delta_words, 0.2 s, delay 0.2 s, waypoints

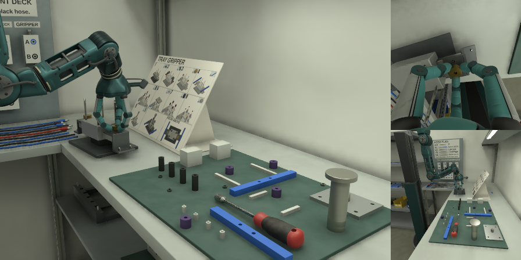R -232 276 1078, 1 100 0, -9 0 -100, 19, tips 0 -18 149, 15 9 149, -15 9 148. Base. Camera 361, 0 26 97, 100 0 0

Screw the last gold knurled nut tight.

R away 2 cw 26 close 15t500527483i474479478m527480478 B500500500
